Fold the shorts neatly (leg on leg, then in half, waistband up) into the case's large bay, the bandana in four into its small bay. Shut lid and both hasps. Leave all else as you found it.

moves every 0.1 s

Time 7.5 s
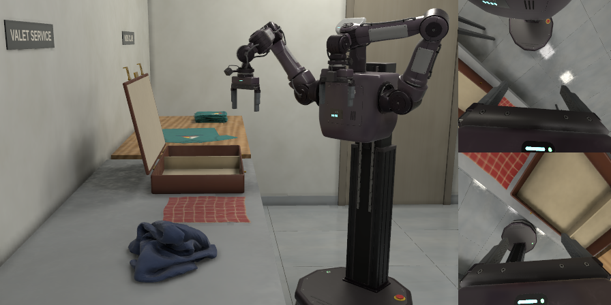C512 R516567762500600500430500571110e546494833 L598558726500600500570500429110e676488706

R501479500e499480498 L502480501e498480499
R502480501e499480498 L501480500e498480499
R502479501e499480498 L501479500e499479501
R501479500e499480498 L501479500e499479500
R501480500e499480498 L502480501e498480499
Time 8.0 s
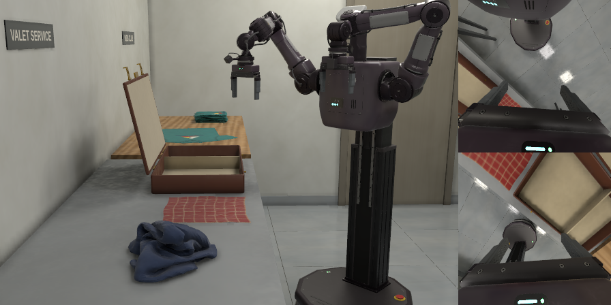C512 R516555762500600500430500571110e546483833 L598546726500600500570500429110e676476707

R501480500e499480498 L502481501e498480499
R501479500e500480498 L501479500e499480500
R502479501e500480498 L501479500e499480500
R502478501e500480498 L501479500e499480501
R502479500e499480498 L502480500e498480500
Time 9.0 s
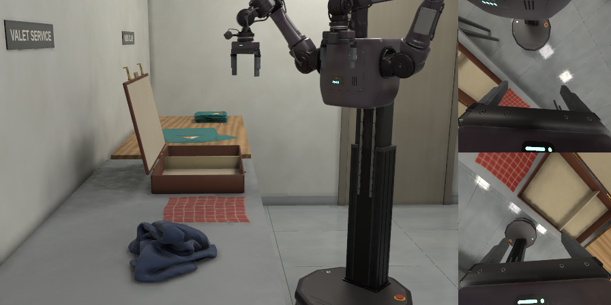C512 R516533762500600500430500571110e546460833 L598524726500600500570500429110e676454706

R502479500e499480498 L501479501e499479500
R501479501e499480498 L501479501e498480500
R501480501e499480498 L502480500e498480499
R501479500e500479498 L502480500e499480499
R502479500e499480498 L501480500e498480500
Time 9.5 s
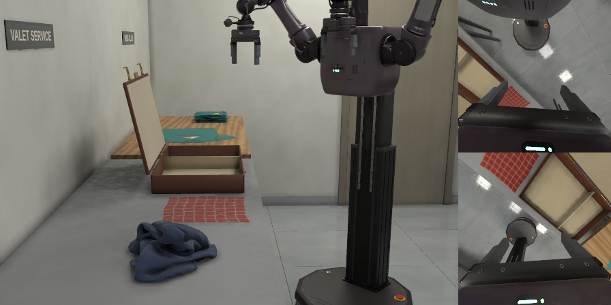C512 R516522762500600500430500571110e546449833 L598512726500600500570500429110e676443706

R502480500e499480498 L501481501e498480500
R502483501e498481498 L502483501e498481498
R501486501e497483499 L502486500e498482496
R501489500e497488498 L501489500e498487498
R502493500e499493498 L501493501e498493500
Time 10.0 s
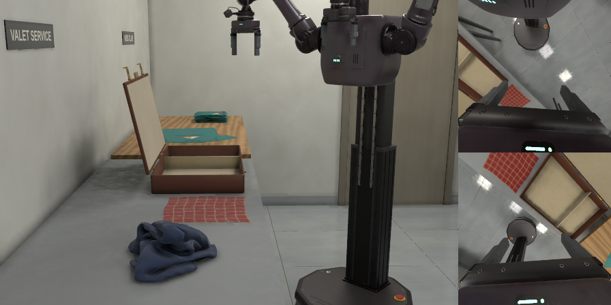C512 R516514762500600500430500571110e545439833 L598505726500600500570500429110e676433705

R502496500e500497498 Le499497500
hold
L502499500
hold
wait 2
R500499502
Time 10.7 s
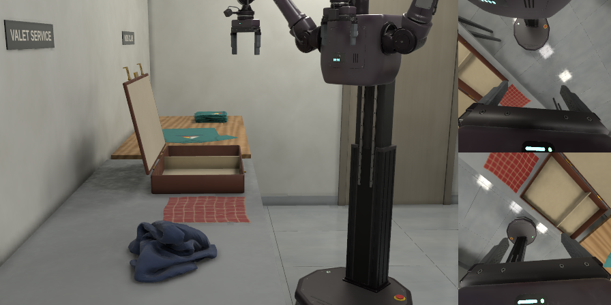C512 R516514762500600500430500571110e545438833 L598505726500600500570500429110e676432705

R495499505499501502500
R488499509497502503500
R481500514496503504500
R475502519495504506500
R471505523494505507500
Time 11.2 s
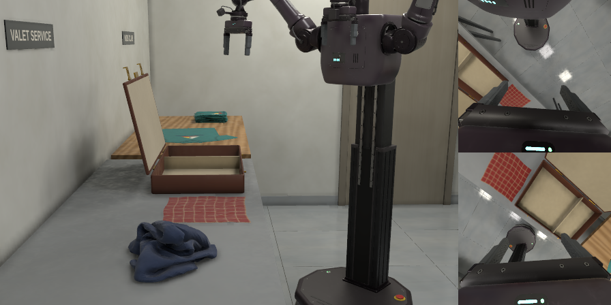C512 R505515769492599494434500575110e544442841 L598505726500600500570500429110e676432705

R468508526493506508500
R467511528493506509500
R469516528493506509500
R471522526493505509500
R475527521493504508500
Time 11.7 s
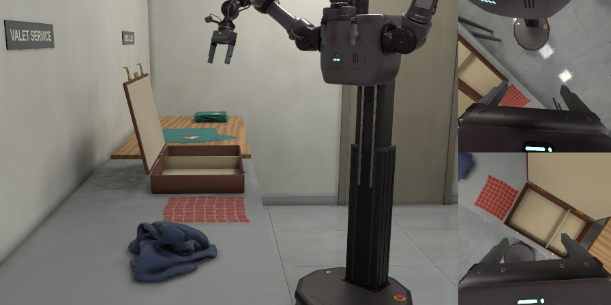C512 R487524784476595481442501581110e541456860 L598504726500600500570500429110e676432705

R480531514493504508500
R486534506494502508500e490545521
R492535497494500508500e489548515
R497534487494499507500e488548508
R502531478495498507500e486549502
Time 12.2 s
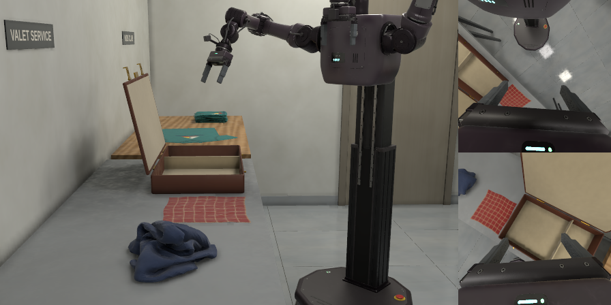C512 R481544783463588470443504582110e536482871 L598505726500600500570500429110e676432705

R507527472495497507500e486547497
R512522466495495507500
R515516463496494508500
R516511464496495507500e487534484
R517506466496495506500
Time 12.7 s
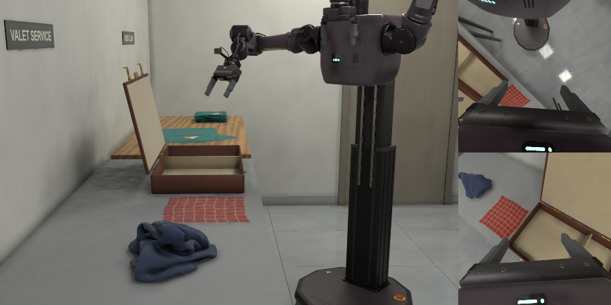C512 R487554763455580459435502576110e529505865 L598505726500600500570500429110e676432705

R516502469496495506500
R515501475497495505500e494519486
R512499481498496504500e495513488
R509499488499498503500e496508490
R505499494e497504494
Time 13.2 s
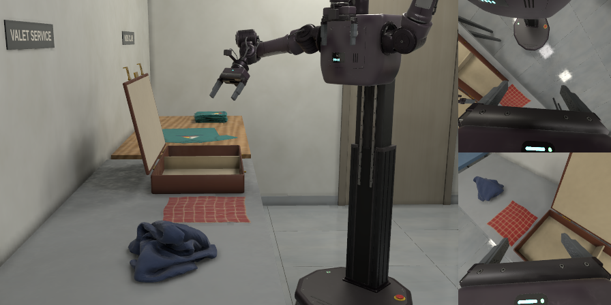C512 R493555752452574453430500571110e525513859 L598504726500600500570500429110e676432705

hold
hold
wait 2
R502498500
R503498500
R503498500
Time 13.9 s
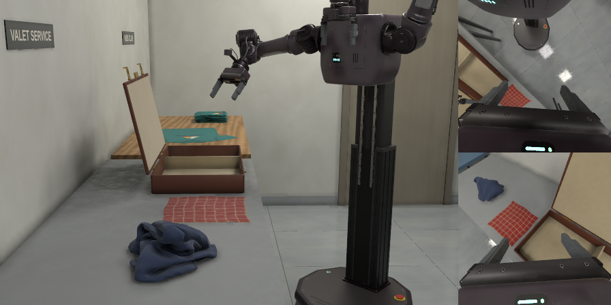C512 R493555752452574453430500571110e525513858 L598505726500600500570500429110e676432705

hold
hold
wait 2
L500501500500499501500
L498503500500498501500
R502499500 L495506500500497502500
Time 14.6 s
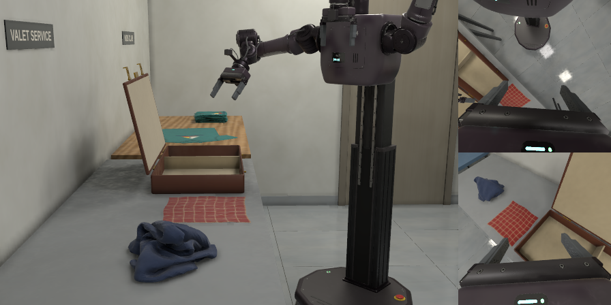C512 R493554752452574453430500571110e525513858 L597506726499600500572501430110e675432705

L492508500501496503500
L491509500501495503500e490506487
L488510500501494504500e488508485
L486512502502492505500e487509484
L484514503503491506500e486510483
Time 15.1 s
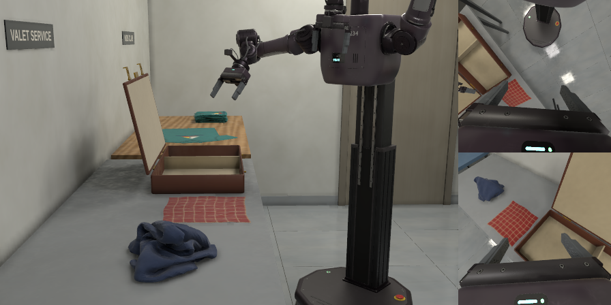C512 R493554752452574453430500571110e525513858 L589512727492600502579508440110e670436698

L482515504504490507500e485512481
L480516506505488508500e484515480
L478516508507487508500e483518479
L477516509509486508500e483521478
L476516511510484509500e483523478
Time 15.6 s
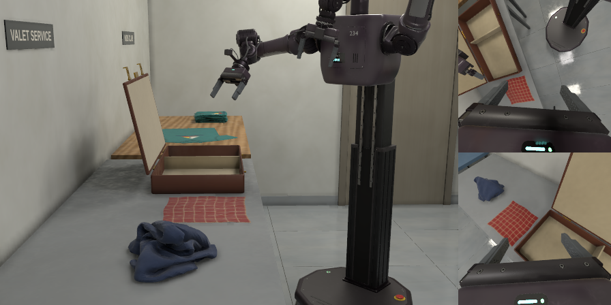C512 R493554752452574453430500571110e525513858 L576521731476596511589526464110e661444687

L476515512512481509500e483526478
L475513513514480509500e484529478
L475511514516478510500e485532479
L475510514518476509500e486535479
L475508512521475508500e488538481
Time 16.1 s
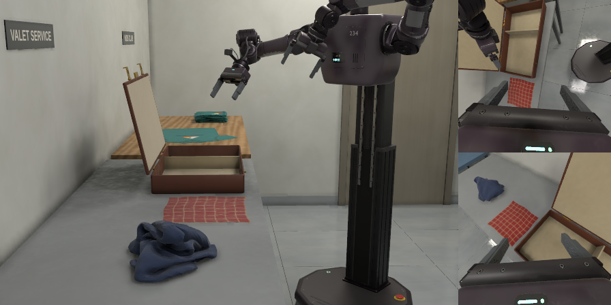C512 R493554752452574453430500571110e525513858 L561528738453585524588545514110e652461675

L475505510523474508500e491540482
L476503508524472508500e492542484
L478502505526471507500e494544486
L479501501528470506500e495546489
L481501495529469505500e499545491
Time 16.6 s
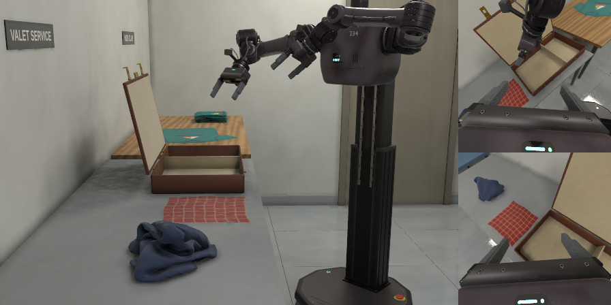C512 R493554752452574453430500571110e525513858 L547530740429564528557530576110e648484667

L484502490530468504500e501543494
L487503486531468503500e504544497
L489504482531468503500e505545498
L493506477530468503500e508543501
L497509474530468503500e511542503
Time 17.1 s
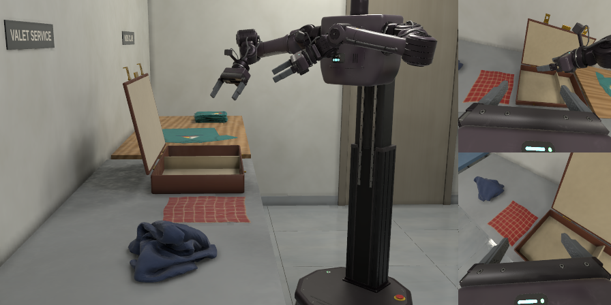C512 R493554752452574453430500571110e525513858 L540533730413548511500477597110e651508666

L501511471529467503500e512539504
L505515469528468503500e514536506
L509517469527469503500e515534508
L513519469525469503500e515532509
L516520470522470503500e514528510
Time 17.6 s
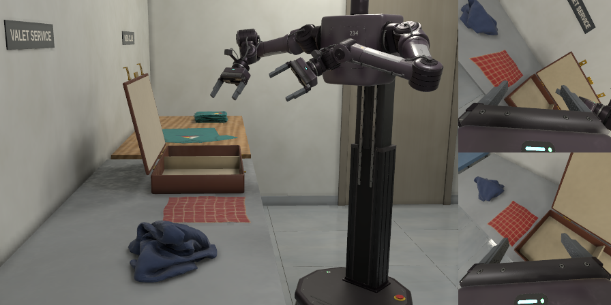C512 R493554752452574453430500571110e525513858 L544543713413545481453433557110e658527670

L519521472520472503500e515525510
L521520473519473503500e515522510
L523520476517475503500e515518510
L523520479514476502500e513518510
L523519481512478502500e512516510
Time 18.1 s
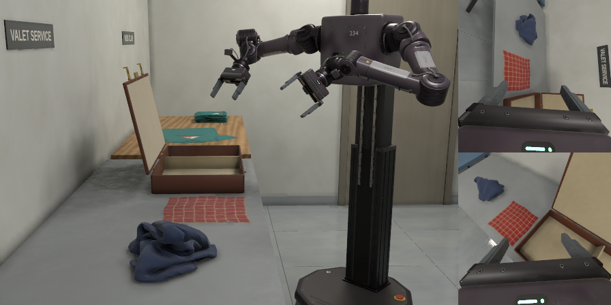C512 R493554752452574453430500571110e525513858 L555554700426552456441420505110e667540676

L523516484510481502500e511512508
L521514486508483502500e510510508
L519512489507485501500e509510507
L517511491505488501500e506507506
L513508494504490501500e504505504
